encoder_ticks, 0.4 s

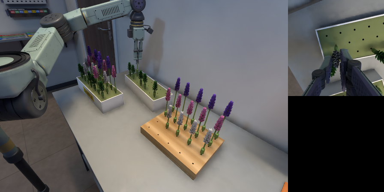R joints -62 107 79 80 75 103 -2, 752 194 191, 0 0 -100, -33 -95 0, 14. Torso joints 613. Base. Camera 297 -447 461, 51 64 -56, 79 -61 2
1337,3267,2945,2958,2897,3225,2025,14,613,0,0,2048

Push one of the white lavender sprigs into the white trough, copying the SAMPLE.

1332,3254,2954,2974,2906,3209,2019,24,612,0,0,2048
